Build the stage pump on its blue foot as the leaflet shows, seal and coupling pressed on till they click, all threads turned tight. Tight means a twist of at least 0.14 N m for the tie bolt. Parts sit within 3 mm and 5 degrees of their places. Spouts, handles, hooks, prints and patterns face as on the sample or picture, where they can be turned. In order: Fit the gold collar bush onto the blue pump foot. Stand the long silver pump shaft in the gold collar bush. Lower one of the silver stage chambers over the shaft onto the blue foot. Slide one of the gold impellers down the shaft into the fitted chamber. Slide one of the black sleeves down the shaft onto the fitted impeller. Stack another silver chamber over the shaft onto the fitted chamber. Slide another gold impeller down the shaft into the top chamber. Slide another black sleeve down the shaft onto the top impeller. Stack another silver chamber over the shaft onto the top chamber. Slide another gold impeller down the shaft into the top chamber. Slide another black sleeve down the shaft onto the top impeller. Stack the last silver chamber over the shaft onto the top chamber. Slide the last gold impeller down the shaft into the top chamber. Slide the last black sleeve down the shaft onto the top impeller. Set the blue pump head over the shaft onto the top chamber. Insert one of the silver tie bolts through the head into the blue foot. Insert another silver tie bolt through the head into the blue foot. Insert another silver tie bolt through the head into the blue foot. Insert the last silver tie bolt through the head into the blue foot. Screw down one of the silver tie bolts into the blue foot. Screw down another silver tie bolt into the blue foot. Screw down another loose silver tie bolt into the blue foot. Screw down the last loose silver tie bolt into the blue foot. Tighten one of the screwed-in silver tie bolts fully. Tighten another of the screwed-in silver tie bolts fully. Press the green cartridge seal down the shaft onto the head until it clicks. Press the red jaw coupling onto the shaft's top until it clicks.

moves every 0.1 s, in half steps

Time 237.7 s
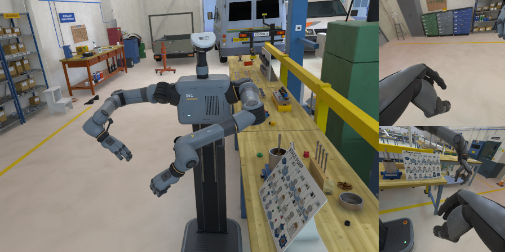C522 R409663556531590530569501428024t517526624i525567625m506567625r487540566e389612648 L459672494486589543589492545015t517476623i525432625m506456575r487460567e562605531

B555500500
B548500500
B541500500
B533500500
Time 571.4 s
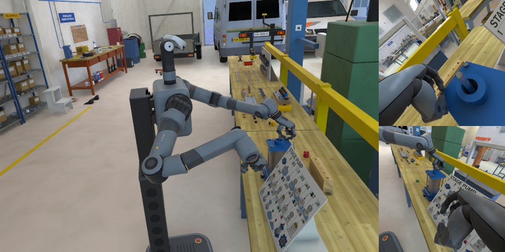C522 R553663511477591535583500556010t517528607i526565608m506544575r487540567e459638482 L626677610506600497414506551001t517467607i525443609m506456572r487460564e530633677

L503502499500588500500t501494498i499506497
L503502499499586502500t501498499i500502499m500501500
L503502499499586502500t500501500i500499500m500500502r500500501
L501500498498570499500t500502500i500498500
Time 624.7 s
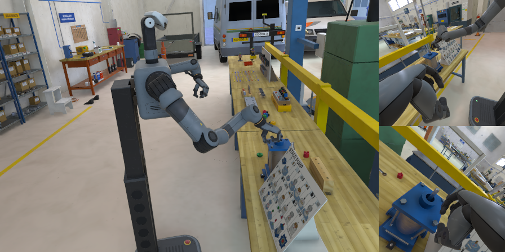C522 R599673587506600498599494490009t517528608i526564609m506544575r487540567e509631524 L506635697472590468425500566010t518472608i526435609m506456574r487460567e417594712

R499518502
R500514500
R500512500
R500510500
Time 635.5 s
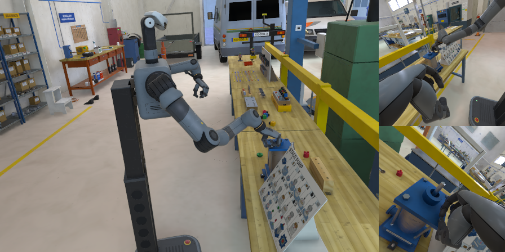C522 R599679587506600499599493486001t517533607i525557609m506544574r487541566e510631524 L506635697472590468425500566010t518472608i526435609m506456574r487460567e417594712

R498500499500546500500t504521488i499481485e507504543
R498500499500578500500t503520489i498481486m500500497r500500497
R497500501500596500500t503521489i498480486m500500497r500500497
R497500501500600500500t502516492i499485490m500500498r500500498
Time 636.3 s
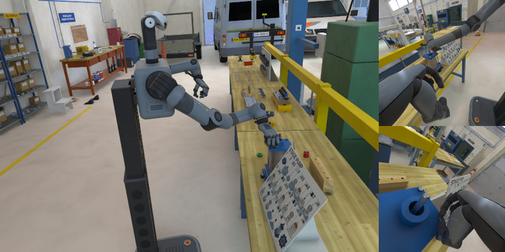C522 R598679588502600492531492405002t517532607i525559610m506544572r487541563e518622560 L506635698472590468425500566010t518472608i526435609m506456574r487460567e417594712

R501498498500462500500t500496500i500502499e496524442
R502498497500416500500t500495500i501506499m500500501r500500501
R497502494500398500500t500497500m500500502r500500502
R499500495500396500500t500504500i500496500m500500503r500500503
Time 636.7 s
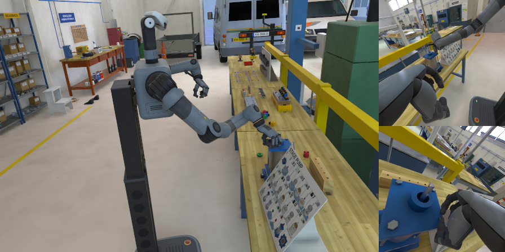C522 R598679587505600495578493438009t517528607i526564609m506544573r487541565e515629542 L506635697472590468425500566010t518472608i526435609m506456574r487460567e417594712

R505502496500394500500t500505500i500495500
R507502500502402501500
R506500501502440501500t500503500i500495500
R504500500501482498500
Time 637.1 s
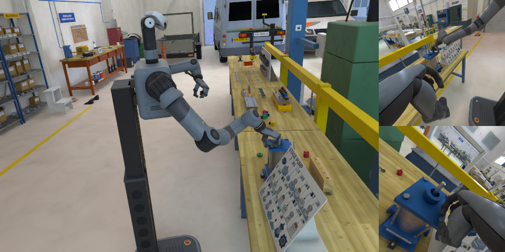C522 R599679587506600498599494488001t517533608i525557609m506544575r487541567e511629523 L506635697472590468425500566010t518472608i526435609m506456574r487460567e417594712

R502500501501502498500t501502498i500497498
R500500500500514500500t502511494i499490493m500500497r500500498
R500500500500546500500t503519489i499483487r500500497
R498500499502578501500t503516492i499485490m500500497e510506582
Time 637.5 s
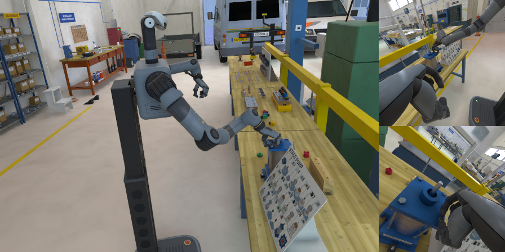C522 R599679587506600497594494465001t517533607i525557609m506544572r487541564e511631527 L506635697472590468425500566010t518472608i526435609m506456574r487460567e417594712

R497500501500596500500t502515492i499486490m500500497r500500497
R497500501498600499500t502512494i499488493
R496500502498600499500t501504498i500496498m500500501r500500501
R496500502500594500500t500499500i500501500
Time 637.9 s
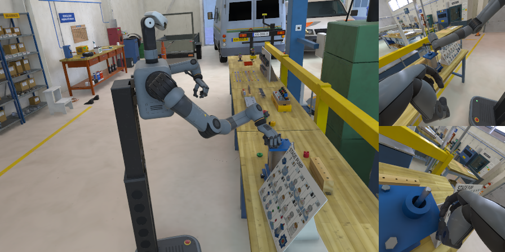C522 R598679587503600494547493412001t517533607i525557609m506544571r487541563e515627551 L506635697472590468425500566010t518472608i526435609m506456574r487460567e417594712

R496498502500560500500t500498500
R498496503500518500500t500497500i500502500
R500498500500464500500t500497500i500502500e492524454
R502498497500420500500t500496500i500506499
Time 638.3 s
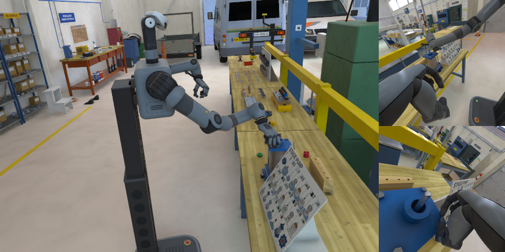C522 R599679588503600494549493413005t517530607i525560609m506544572r487541564e517624557 L506635698472590468425500566010t518472608i526435609m506456574r487460567e417594712

R498500492500400500500m500500502r500500501
R500500496500396500500t500502501i500498500m500500503r500500502e475530375
R504502498500396500500t500504501
R507502500500400500500
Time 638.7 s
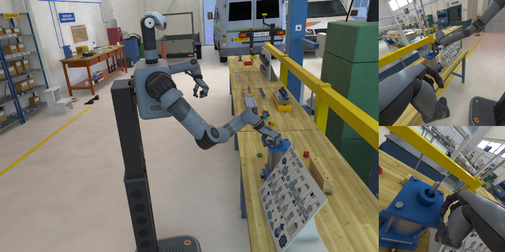C522 R599679587506600497595494470004t517531608i525560609m506544575r487541566e512631531 L506635697472590468425500566010t518472608i526435609m506456574r487460567e417594712

R504502500500436500500t500504500i499495500
R503500499501480498500t500500499
R501500498503502499500t501503498i500496498m500500499
R500500500502510501500t502511494i499490493m500500497r500500497e504498505
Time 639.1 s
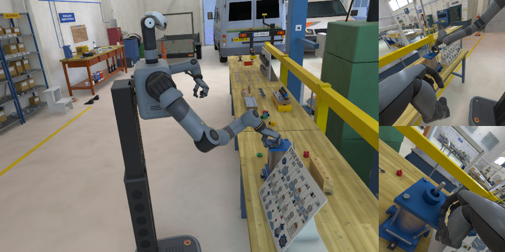C522 R599679587506600499599493486002t517532607i525557609m506544574r487541566e511630524 L506635697472590468425500566010t518472608i526435609m506456574r487460567e417594712

R500500500500542500500t503518490i499485488
R498500499500578500500t502515493i499487491m500500497r500500497
R498498499500596500500t503517492i499484490m500500497r500500497
R497498501498598499500t502515494i499486492e523480613
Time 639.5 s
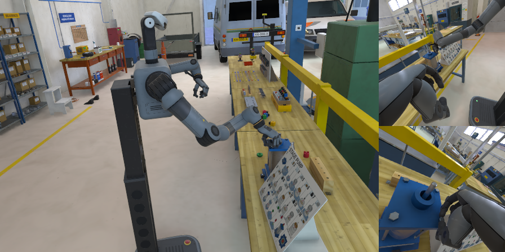C522 R599679587504600496576494436001t517533607i525557609m506544570r487541562e512631538 L506635697472590468424500566010t518472608i526435609m506456574r487460567e417594712

R496500502498598499500t501506498i500495497m500500501r500501500
R496500502500594500500t500499499i500500499r500500502
R496500502500564500500t500498499i500501499
R496498502500528500500t500497500i500502500
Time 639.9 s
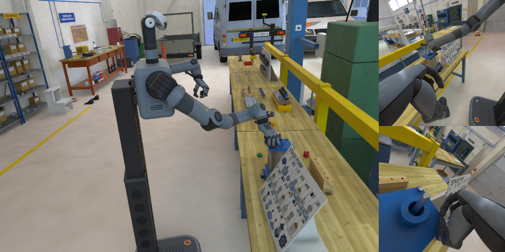C522 R598679587502600493530493405003t517532607i525558609m506544572r487541563e518622560 L506635697472590468425500566010t518472608i526435609m506456574r487460567e417594712

R496496502t500497500i500502500
R497496501500500500500t500496500i500504500
Rt500498500i500504499
Ri500504499m500500501
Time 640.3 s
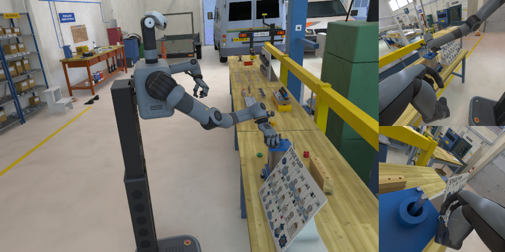C522 R598678587502600493529493405008t517529607i525562608m506544572r487541564e518621561 L506635697472590468425500566010t518472608i526435609m506456574r487460567e417594712

R502502501500494500500i500503500m500500502r500500502
R503502499500462500500t500499501
R505500496500422500500m500500502r500500502e476552401
R501500491500402500500r500500502
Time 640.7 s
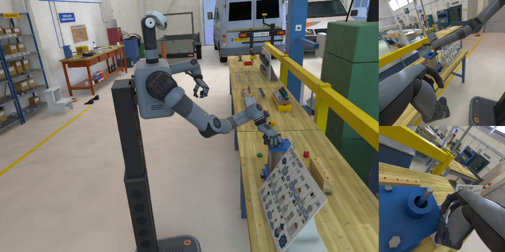C522 R599679588504600494563493422010t517528608i526565609m506544574r487541566e515627551 L506635698472590468424500566010t518472608i526435609m506456574r487460567e417594712

R500500493500396500500t500502500i500499500
R502500497500396500500t500505500i499496500e481512378
R505502499500398500500
R504502500502432501500i499495500
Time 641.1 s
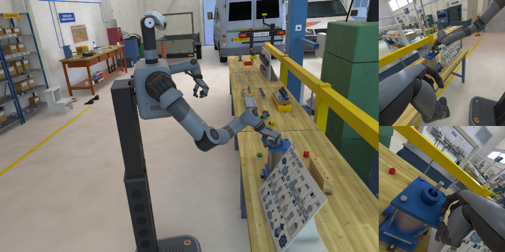C522 R599679587506600497598493484004t517532608i525561609m506544575r487541567e511630526 L506635697472590468425500566010t518472608i526435609m506456574r487460567e417594712

R503500502503476499500i499495500
R502500501502502501500t500496500
R502500501500510500500t501499499i500499499
R500500500500538500500t502507496i500494496m500499498r500500498
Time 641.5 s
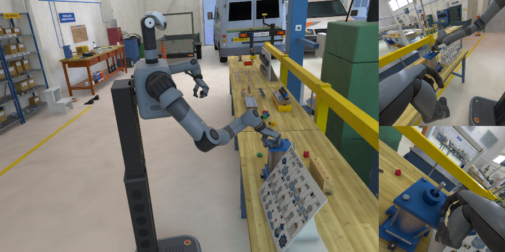C522 R599679587506600498598494482003t517531607i525557608m506544575r487541567e511630524 L506635697472590468425500566010t518472608i526435609m506456574r487460567e417594712

R498500499500574500500t502515494i499488493m500500497r500500497
R497500501500594500500t502518492i499485491e515498601
R496500502500600500500t502516493i499487492m500500498r500500498
R496500502498600499500t501506497i499494496m500499500r500500501
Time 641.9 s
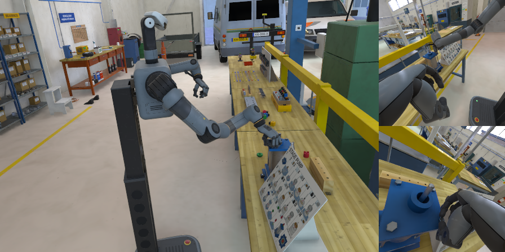C522 R599679587504600495565494424001t516533607i525557608m506544572r487541564e513630544 L506635697472590468424500566010t518472608i526435609m506456574r487460567e417594712

R496500502498598499500t501499500i500500499m500500502
R495498501497568501500t501497500i500501500m500500502
R495498504499528502500t501497500i500502500
R499498502500474500500t500496500i500502500
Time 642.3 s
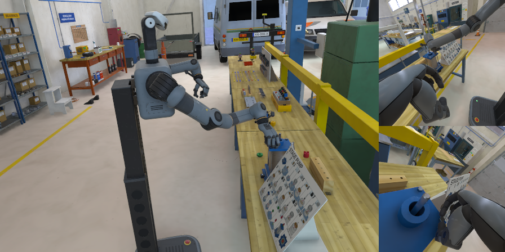C522 R598679588501600493533493406004t517531607i525559609m506544573r487541565e518622561 L506635698472590468425500566010t518472608i526435609m506456574r487460567e417594712

R501498498501428498500t500496500i500503499e478550406
R500498493500404500500t500498500i500503499
R500500493500396500500t500501501i500500501m500500502r500500502
R503502495500394500500t500504500i500497501e479516377
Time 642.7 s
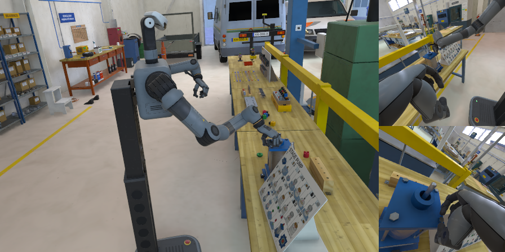C522 R599679587505600496586493450007t517529608i525561609m506544574r487541566e512631539 L506635697472590468425500566010t518472608i526435609m506456574r487460567e417594712

R505504499500396500500t500504500m500500501
R506502501500428500500t500505500i499495500
hold
R502498501503500499500t500499500i500498500
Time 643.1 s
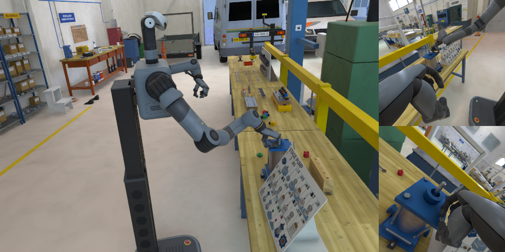C522 R599679587506600498599493488001t517532608i525557609m506544575r487541567e511630524 L506635697472590468425500566010t518472608i526435609m506456574r487460567e417594712

R500500500502508501500t501508495i499492494m500500498r500500498
R500500500500536500500t503517490i499484488m500500497r500500497
R498500499500572500500t504519490i499482487m500500497e509504572
R497498501500592500500t503516492i499485490m500500497r500500497
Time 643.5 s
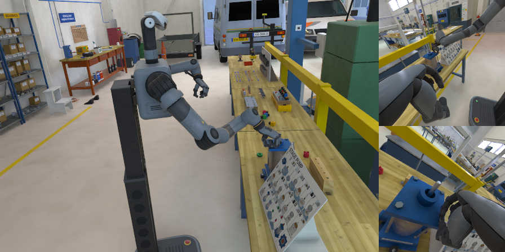C522 R599679587505600497589494454001t517533607i525557609m506544572r487541564e511631531 L506635697472590468424500566010t518472608i526435609m506456574r487460567e417594712

R497498501500598500500i499486490m500500497
R496500502498600499500t501507497i500493496m500500499r500500499
R496500502498600499500t500499500i500501500m500500502r500500502
R495498504498572499500r500500502e529448586
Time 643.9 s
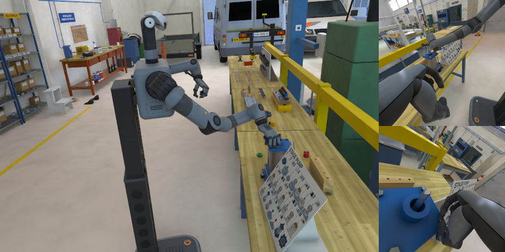C522 R598679587502600493538493408001t517533607i525558609m506544571r487541564e516625556 L506635697472590468425500566010t518472608i526435609m506456574r487460567e417594712

R495496504500532500500t500498500i500502500
R500496500500480500500t500497500i500502499e500512468
R502498497500432500500t500495500i500503499
R499500495500404500500t500497500i500505499m500500501r500500501e476546378
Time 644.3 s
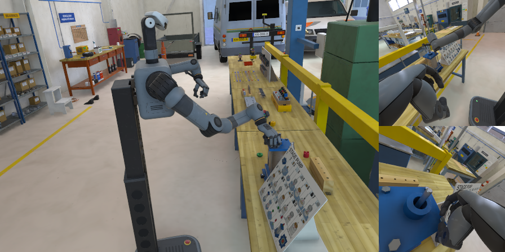C522 R599679588504600494559493420007t517529607i525561608m506544572r487541565e516626552 L506635698472590468425500566010t518472608i526435609m506456574r487460567e417594712

R499500495500396500500t500500501i500502501m500500503r500499502
R502502497500396500500t501504501i500496501
R508502498500396500500i500496500r500500501
R507502500500424500500t500505500i499495500
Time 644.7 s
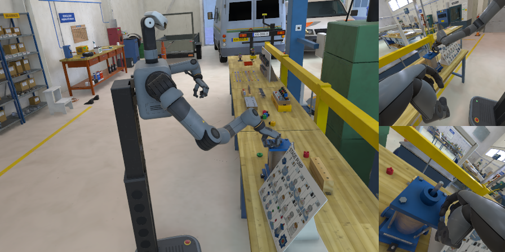C522 R599679587506600497598493481004t518531608i525559609m506544575r487540566e512630527 L506635697472590468425500566010t518472608i526435609m506456574r487460567e417594712

R503500499t500501500i500496500
R503498499503498499500t501505497i500494497m500500498r500500499
R503500499503506499500t502512493i499488492m500500497r500500497
R500500500500530500500t502516491i499486490
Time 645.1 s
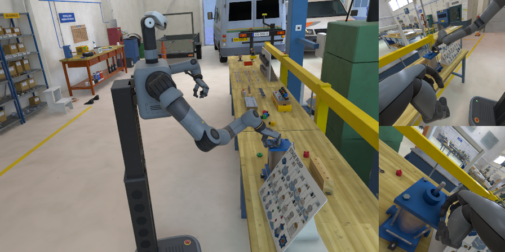C522 R599679587506600499598493484001t517532607i525557609m506544573r487540565e511629523 L506635697472590468425500566010t518472608i526435609m506456574r487460567e417594712

R498500499500568500500i499487491m500500497r500500497
R498500499500592500500t503517492i499484490m500500497r500500497
R497500501500600500500t503518491m500500497e521486612
R497500501500600500500t501509496i499492495m500500499r500500499
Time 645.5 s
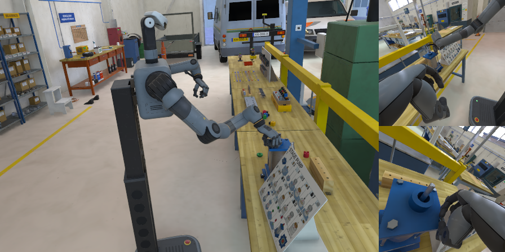C522 R599679587504600495567493426001t517533608i525557609m506544570r487540561e514630542 L506635698472590468424500566010t518472608i526435609m506456574r487460567e417594712

R497500501499598502500t500499500i500500499m500500502r500500502
R495498501499574502500i500501500
R494498503498536499500t500498500i500502500
R499498502500484500500t500497500i500502500
